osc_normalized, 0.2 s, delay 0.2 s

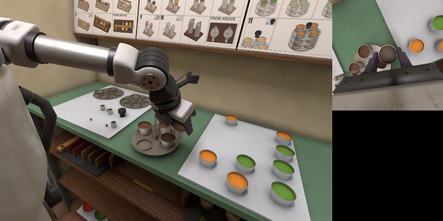R 650 25 97, 52 -13 -84, -25 -97 0, 50. Camera 274 -114 364, 78 40 -48, 48 -88 5

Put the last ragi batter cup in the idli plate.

[-0.108, 0.220, -0.051, -0.001, -0.002, -0.044, 0.27]
